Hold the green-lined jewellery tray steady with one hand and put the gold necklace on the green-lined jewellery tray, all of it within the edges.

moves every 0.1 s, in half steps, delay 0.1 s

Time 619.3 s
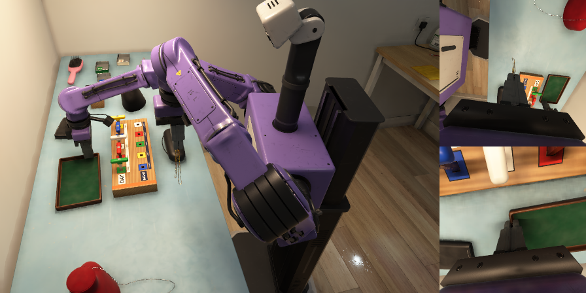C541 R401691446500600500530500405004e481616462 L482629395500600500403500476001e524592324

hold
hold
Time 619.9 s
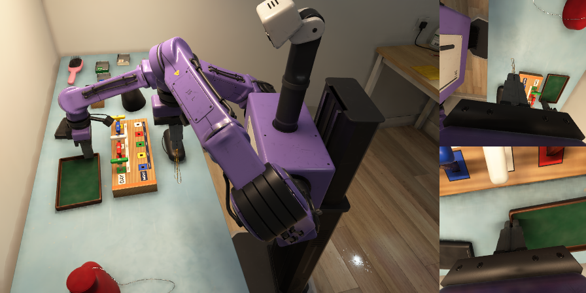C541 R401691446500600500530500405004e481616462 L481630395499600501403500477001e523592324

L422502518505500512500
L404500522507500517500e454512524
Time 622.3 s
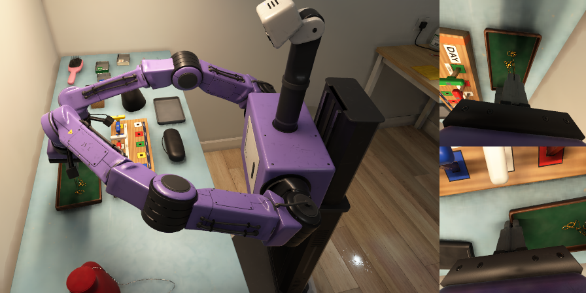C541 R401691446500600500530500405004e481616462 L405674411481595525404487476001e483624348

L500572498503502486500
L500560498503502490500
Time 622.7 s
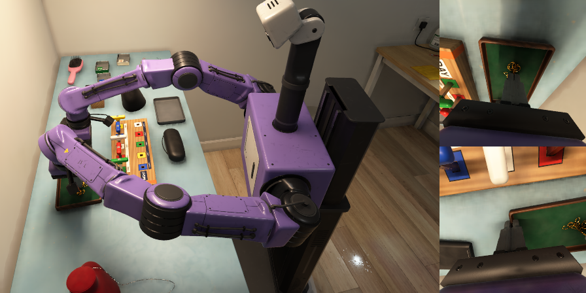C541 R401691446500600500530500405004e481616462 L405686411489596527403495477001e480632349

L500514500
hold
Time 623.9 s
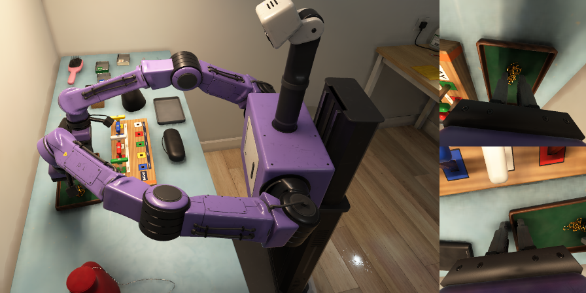C541 R401692446500600500530500405022e481616462 L405687411490595528403497477021e480633349

L511420489
R500496500 L520408480500500500524e514462479
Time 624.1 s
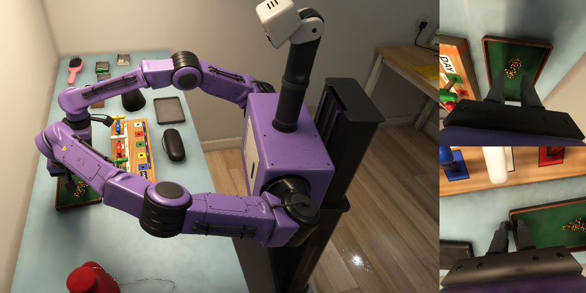C541 R401691446500600500530500405022e481616462 L405681411490595528403497477033e481631349

R500488500 L533406465
R500474500 L542412455498500500515
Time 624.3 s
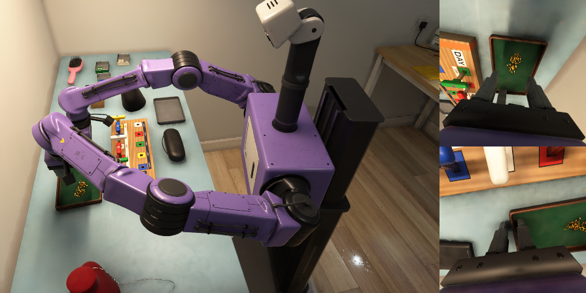C541 R401691446500600500530500405022e481615462 L407673409490595528403497477058e482627348

R502454502 L544426454
R503436506500500500525 L540438459500502498507
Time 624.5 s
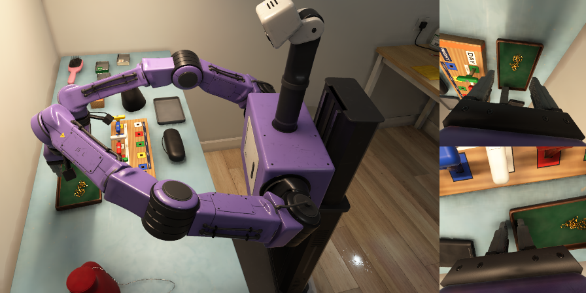C541 R401688446500600500530500405022e482615462 L411665405490596528403496477073e484623343

R512420519 L531456470
R519414534500500500534 L520470480500500498500
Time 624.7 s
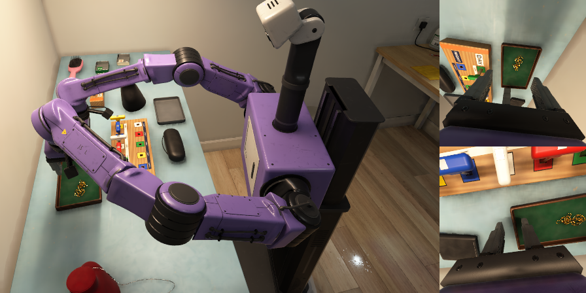C541 R402682447500600500530500405047e483613463 L414659401490595528403496477080e487620339

R527420542 L513486489
R528434545500500500509
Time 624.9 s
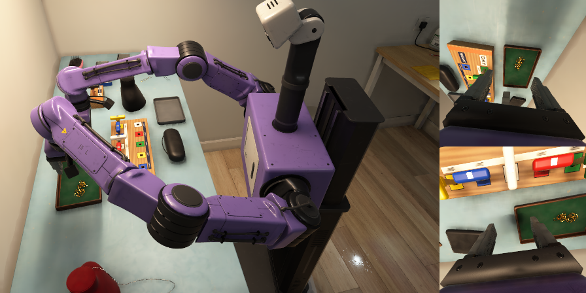C541 R403675450500600500530500405071e485609464 L416657400490595528403497477080e489618337

R525454536
R516468527 L500500500
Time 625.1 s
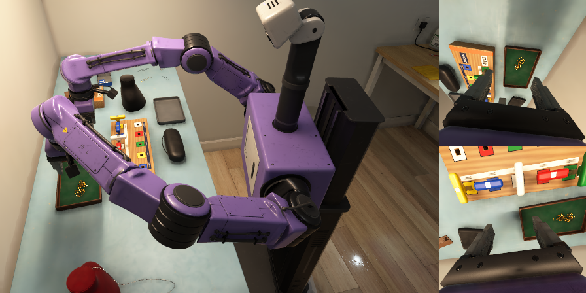C541 R407668455499600500530500405080e489602467 L417657399490596528403497477080e489618336

R509484515
R503492506
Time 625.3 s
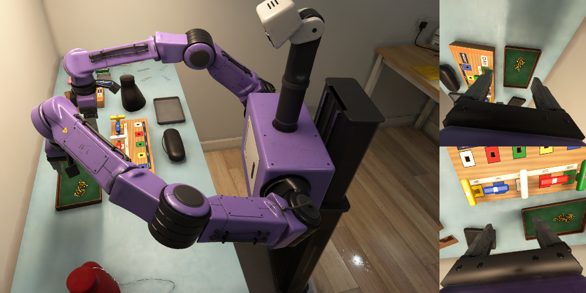C541 R407666456499600500530500405080e490601468 L416657399490596528403497477080e489618336

hold
hold
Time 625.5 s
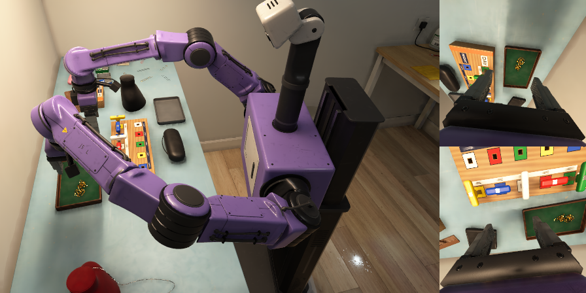C541 R408666457500600500530500405080e491600468 L416657399490596528403497477080e489618336

hold
hold
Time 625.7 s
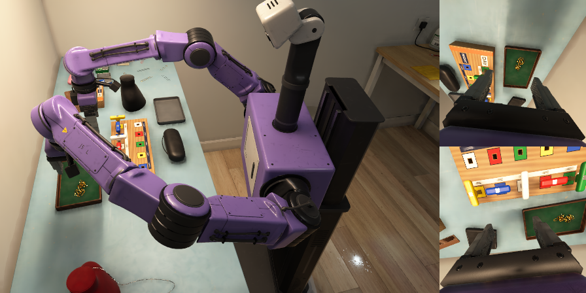C541 R408666457500600500530500405080e490600468 L416657399490596528403497477080e489618336

hold
hold
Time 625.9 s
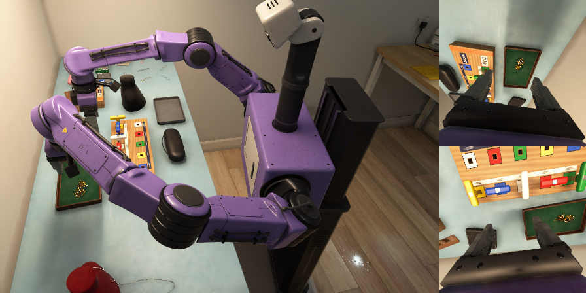C541 R408666457500600500530500405080e490601468 L416657399490596528403497477080e489618336

hold
hold
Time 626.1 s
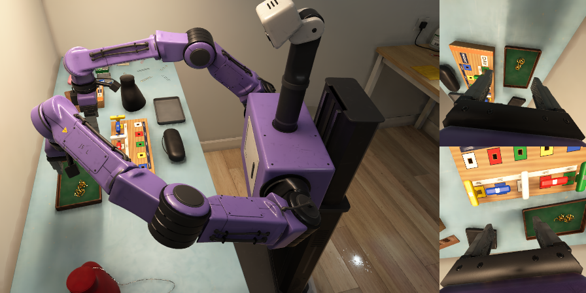C541 R408666457500600500530500405080e490601468 L416657399490596528403497477080e489618336

hold
hold
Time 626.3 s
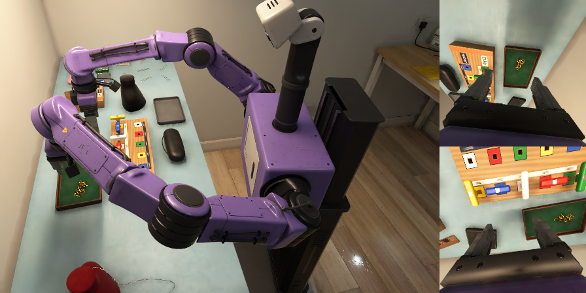C541 R408666457500600500530500405080e490601468 L416657399490596528403497477080e489618336

done
